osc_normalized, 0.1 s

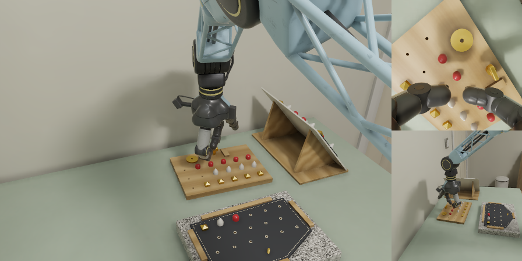R 878 -242 63, 3 -4 -100, 55 -84 5, 13, tips 0 -19 157, 30 120 161, 0 17 160, -30 124 157. Camera 204 274 640, 71 -49 -52, -57 -82 0

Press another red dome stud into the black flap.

[0.000, 0.000, 0.000, 0.000, 0.000, 0.000, 0.82, 0.000, 0.000, 0.000, 0.000, -0.019, 0.012, 0.000, 0.000, 0.000, 0.000, 0.000, 0.000]
